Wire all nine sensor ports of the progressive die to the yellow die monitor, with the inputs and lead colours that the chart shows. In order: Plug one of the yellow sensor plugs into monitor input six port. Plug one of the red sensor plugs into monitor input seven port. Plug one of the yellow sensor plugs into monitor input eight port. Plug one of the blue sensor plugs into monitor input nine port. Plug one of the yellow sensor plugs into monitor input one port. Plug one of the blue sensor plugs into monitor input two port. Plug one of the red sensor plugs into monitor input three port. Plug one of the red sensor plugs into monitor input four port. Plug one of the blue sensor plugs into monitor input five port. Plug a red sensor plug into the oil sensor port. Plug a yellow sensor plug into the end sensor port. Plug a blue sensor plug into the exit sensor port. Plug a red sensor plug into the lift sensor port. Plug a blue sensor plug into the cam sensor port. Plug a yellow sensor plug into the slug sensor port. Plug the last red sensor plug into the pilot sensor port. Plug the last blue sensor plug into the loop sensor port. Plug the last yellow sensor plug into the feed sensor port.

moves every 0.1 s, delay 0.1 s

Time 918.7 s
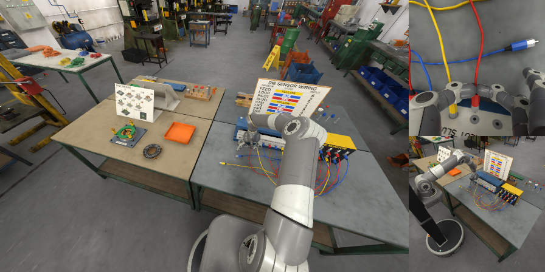C548 R591708412518598498406518530000t500487658i530595677m500508660r470595676e585585332

R502498509
R501500506
R502500505
R502499506
R501499506
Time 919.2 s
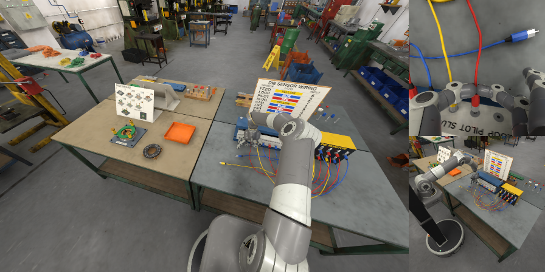C547 R591708416517599496406517530000t500487658i530595677m500508660r470595676e584589334

R501497506t500506497i500500499m500492495
R502496507m500490494
R502496508t500507496m500489493
R503497510t500508495m500487492
R504497510t500509494m500486491
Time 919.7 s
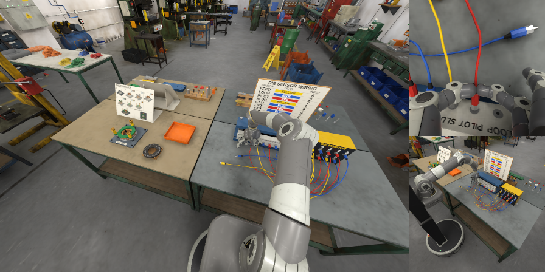C547 R592707418517599496406517530000t500486658i530595676m500509661r470595676e584590335

Rt500510494m500485490
hold
R502498504
R501498502
R500498500
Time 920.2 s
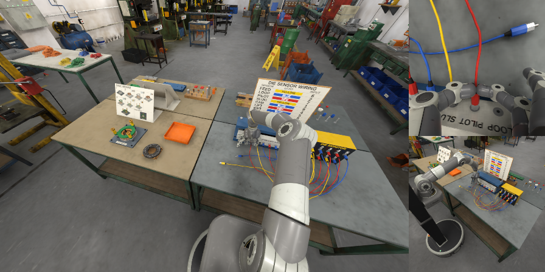C547 R592707418517599496406517530000t500486658i530595676m500509661r470595676e584590335

R500498498
hold
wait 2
Rt500508495i500503499m500487492r500503499
Rt500502497i500513494m500496495r500514492
Rt500494500i500522487m500507499r500521488
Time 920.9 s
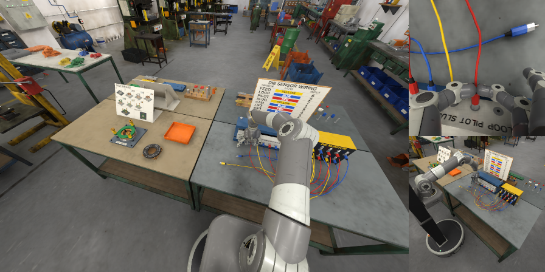C548 R592706418517599496406517530000t500486658i530597675m500509661r470597676e584589334

Rt500492501i500521486m500510500r500521487
Rt500492501i500516489m500511501r500517487
Ri500510492m500506501
Rt500498499m500502500
Rr500503497
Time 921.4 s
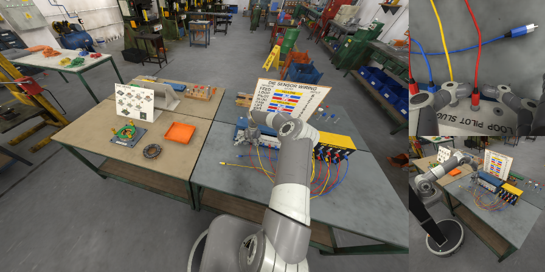C548 R592706417517599496406517530018t500479658i530623658m500520660r470620661e584589334

R500499499r500503497
R499497497r500503497
R498492494500500501500r500506494
R497486490500500502500
R496482486500499502500
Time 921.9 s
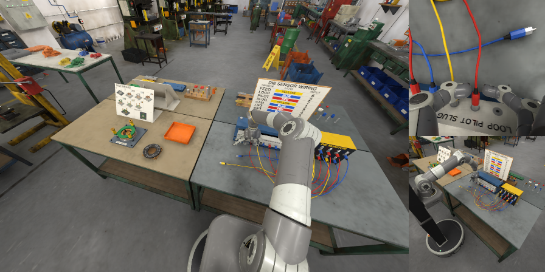C548 R591704415516599497406516530018t500478657i530624657m500520660r470618663e585584332

R494481484500496503500
R492484485500492504500
R492490488499489504500e511489488
R492497492499486503500e510495492
R492501495500484502500
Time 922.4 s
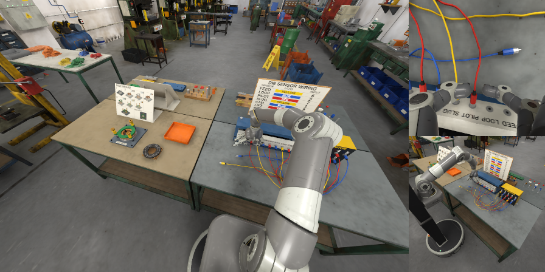C547 R587696408511599499402511517018t500478657i530624657m500520660r470619662e590575325

R491503496500483502500
R492504496500482502500
R492504496500482501500
R492503495499483501500
R491503496499482502500
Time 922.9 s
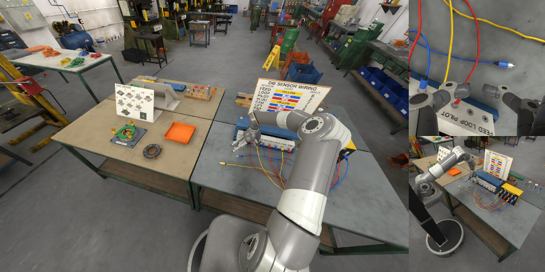C548 R582698406508600502402508483018t500478657i530624657m500520660r470619662e592575324

R492504496500482502500
R493504496500483502500
R492503496499483501500
R491503496499482501500
R491503496499482502500
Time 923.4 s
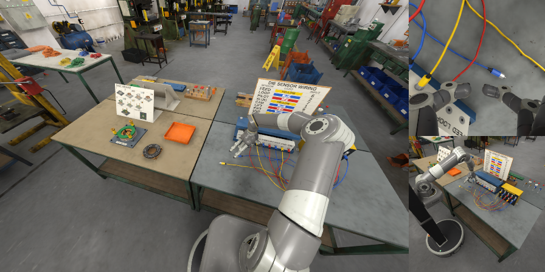C548 R578700404505600502413505451018t500478657i530624657m500520660r470619662e594576323

R492503496499483502500e507505498
R492504496499483501500e506506499
R492504496499482501500
R492503496499482501500
R492503496499484501500
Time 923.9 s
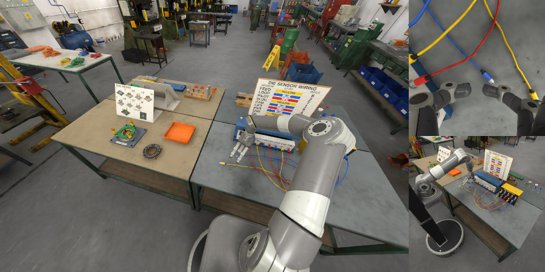C548 R573702402501600502435502424018t500478657i530624657m500520660r470619662e597578322

R493503497499487501500
R495502498499490501500
R497501498499493500500
R498501499500496500500
hold
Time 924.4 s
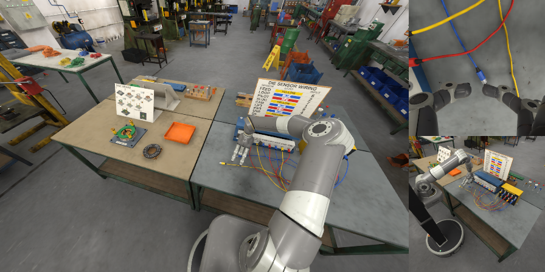C548 R570703400500600500452500412018t500478657i530624657m500520660r470619662e597579323

hold
hold
R502506499t500498501m500502500
R505513497
R507522495t500498500
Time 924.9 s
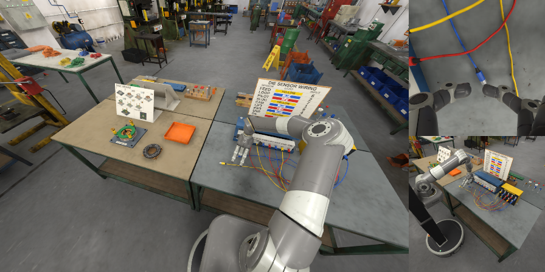C548 R571706400500600500453500412020t500477658i530624657m500521660r470619662e597580323

R508528495500501500500t500499500
R506527496
R503522498
R501516499
R500509500500500500500
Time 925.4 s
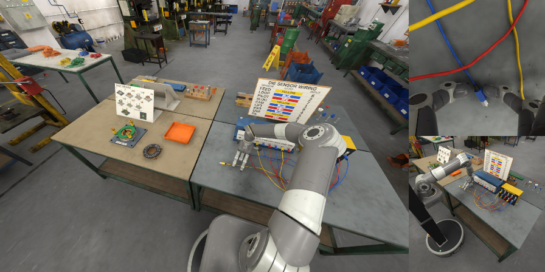C548 R573719398500600500452500412022t500477658i530624657m500521660r470619662e599588325

R500504500
Rr500506494
hold
Rr500507493
Rt500504500m500496500r500506495
Rm500495500r500505496
Rt500504500
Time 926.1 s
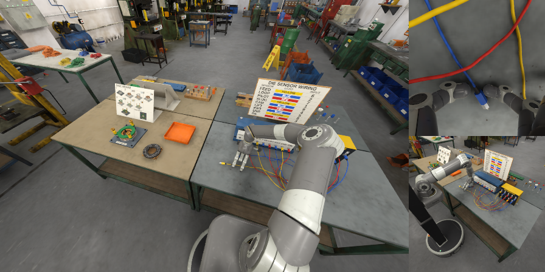C547 R574719398500600500452500412018t500478657i530624657m500520659r470622659e599588326

Rt500503501m500496501
Rt500503501m500496501
Rm500496501
Rt500504500m500495500
Rm500495500
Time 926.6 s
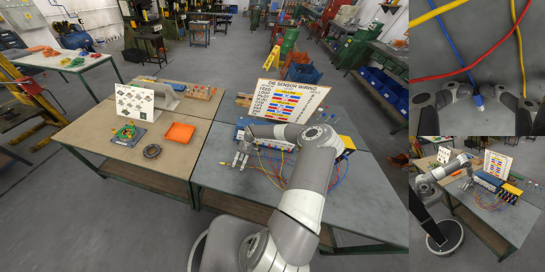C547 R574719398500600500452500412008t500482658i530624657m500513660r470625657e599588326

Rt500504500m500495500
Rt500500499m500499500r500499501
Rt500504498i500495504m500493496r500496503
Rt500507496i500493506m500488493r500493506
Rt500508496i500492506m500487493r500493506
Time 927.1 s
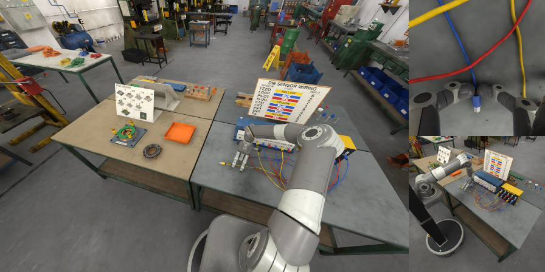C547 R574719398500600500452500412002t500485657i530622659m500510659r470622659e599588326

R500499499i500492506r500492506
R500495500i500492506r500492506
R501489501501501500500t500508496i500492506m500488493r500492506
R500483501501502500500t500507497i500492505m500489494r500492505e502489494
R500478502501505499500t500504498i500492505m500493497r500492505e501487494
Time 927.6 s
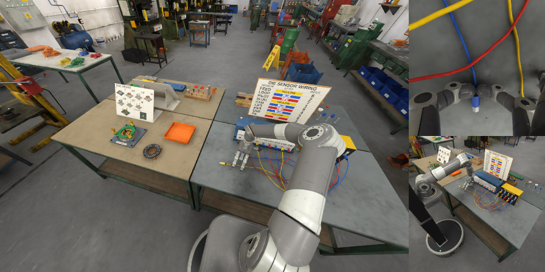C548 R574716398500600500451500413000t500485657i530612666m500509659r470613667e599585324

R501478502501509499500t500503499i500492505m500495498r500492505
R502481503501513499500t500504498i500492505m500493497r500492505
R502485505501515499500i500492504r500492505
R501491505502516499500t500505498i500491504m500492496r500494503
R502495505502517499500t500506497m500490495
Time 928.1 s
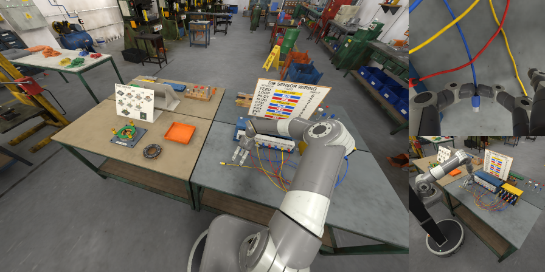C548 R574706400502600502433503426001t500485657i530600674m500509660r470600674e597579322

R502497505502518499500t500507496m500489494r500498501
R502496505502518499500t500508496m500488493r500497501
R501496505501517498500t500509495m500486492
R501496505501517498500
R501497505501517498500r500499500
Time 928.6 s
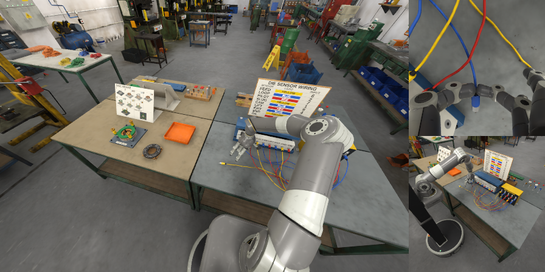C548 R575704403505600504412507452000t500486658i530595676m500509660r470595676e593576324

R501497505501517498500
R502497505501517497500
R502496506501517497500
R502496505501518498500e493501504
R501497505501518498500
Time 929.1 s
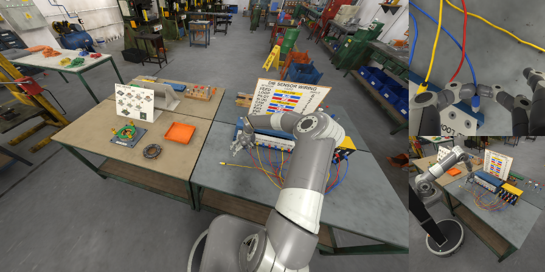C548 R576703406511599504402512484000t500486658i530595676m500509660r470594676e588575326

R502497506501517497500
R501497506500517497500
R501498506500517498500
R502500506500515498500
R503504508500512498500
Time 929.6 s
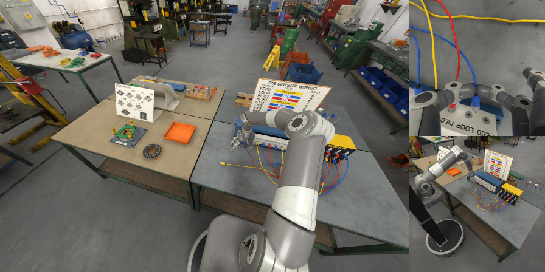C548 R577701409516599500403516517000t500486658i530595676m500509660r470594676e582577330

R502509510500509499500
R503513510500506499500
R503513510t500508496i500499501m500488493
R502511507t500505498m500492496r500499501
R502507505t500504498m500494497
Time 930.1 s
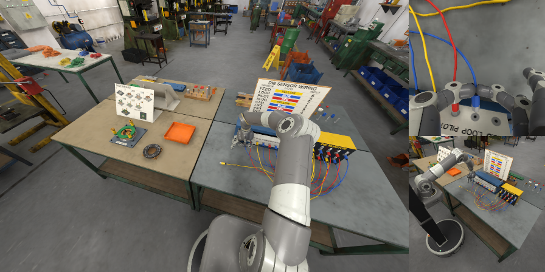C548 R579707414517598498406517529000t500486658i530595676m500509660r470594676e580585334

R501503502
R500501500
Rm500493496r500501499
hold
R501499501
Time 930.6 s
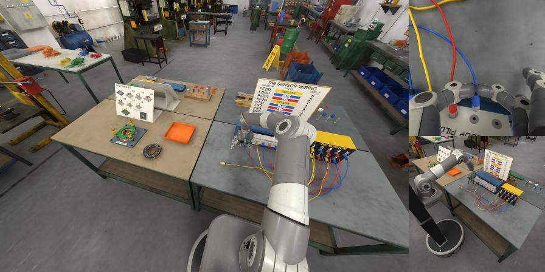C548 R579708415518598498406517529001t500485658i530594677m500509660r470594676e580586335

R502498505500501500500
R504497508500502500500
R503498508
R502499506
R502499506
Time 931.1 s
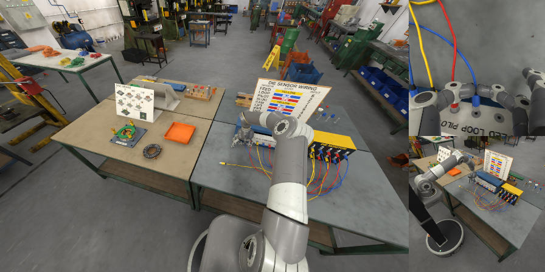C548 R581707418517598497406517530001t500485658i530594677m500509660r470595676e579588336

R502499506
R501500505
R501499506500500500500t500506497i500501500m500492495
R501498507t500507497m500490495
R501497508t500507496m500489494
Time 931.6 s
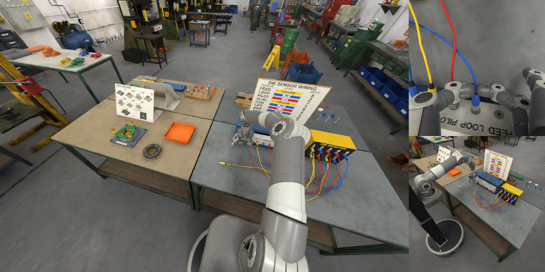C547 R581707420517598497406517531000t500485658i530595676m500509660r470595676e578590338

R502497509t500508496m500488493
R503498510t500509495m500486492
Rm500486491
Rm500487492
R501498504t500506497i500502498m500491495r500503499
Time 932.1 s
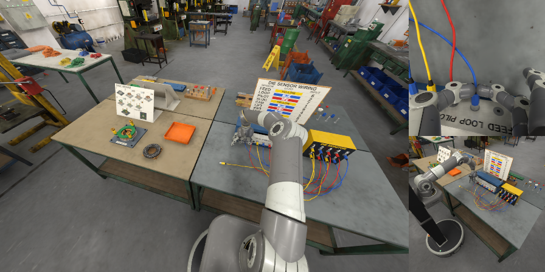C547 R581707422517598497406517531000t500486658i530595676m500509660r470595676e577591338

R501498501t500504498i500507496m500495497r500507497
R500498500i500511494r500511494
R500498498i500512493r500512493
Ri500510494r500510494
R499499499i500507496r500507496
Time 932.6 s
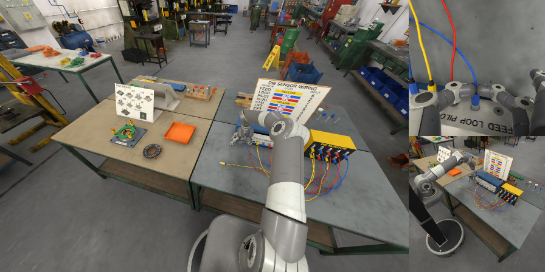C548 R581706421517598497406517531000t500486658i530608669m500509660r470608669e578590337

Ri500503499m500494497r500502499
Ri500496503m500493497r500496503
Rt500504498i500492505m500493496r500492505
Rr500492505
Rt500503498i500498501m500494497r500497502
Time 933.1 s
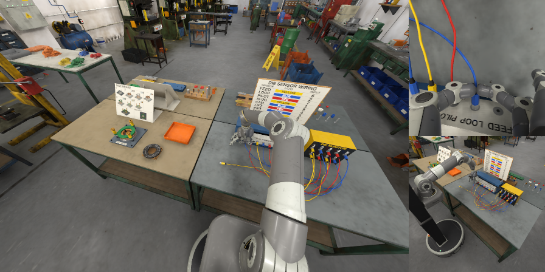C548 R581706421517598497406517530000t500486658i530605671m500509660r470604672e578590337

Rt500499499i500508495m500501498r500508495
Rt500494500i500516489m500508499r500516489
Rt500493501i500516489m500510500r500516489
Rt500494500i500512490m500509501r500513490
Rr500507494
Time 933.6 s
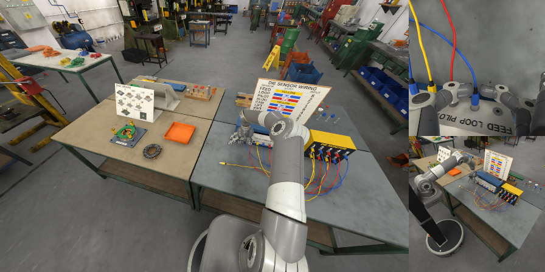C548 R581706421517598497406517530014t500480658i530622660m500518660r470621660e578590337

Ri500504496
Ri500503497
R500499499
R500496497
R498491493500500501500i500503497
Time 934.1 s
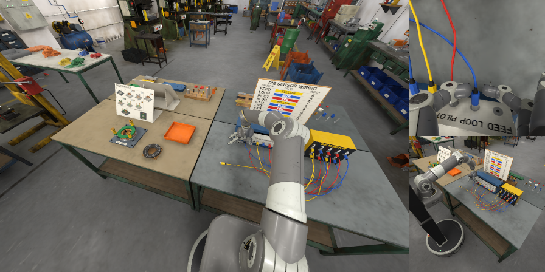C548 R581706420517598497406517531018t500479657i530620661m500520660r470624657e578589337

R496485488500500502500i500503497e509484491
R494480484499498503500i500503497
R490481480499495504500i500503497
R486486480499491504500i500506494
R481493481499487504500
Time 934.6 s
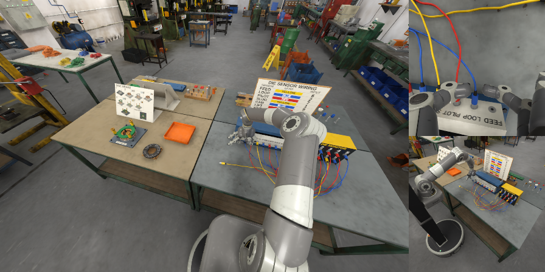C547 R576697412512599498403512523018t500479657i530618663m500520660r470624657e582577330

R479499483500484503500
R479502484500482502500
R478504484499481502500
R478504485499481502500
R478504484500482502500
